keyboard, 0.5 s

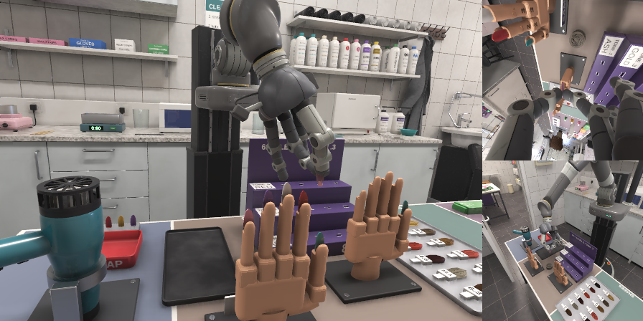R 139 108 466, 47 87 -14, -24 28 93, 0, tips 0 -12 175, 30 94 176, 0 8 177, -30 105 172. Camera 342, 1 22 97, 100 -5 0

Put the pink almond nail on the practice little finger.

> d75 r7 w3 i12 j4
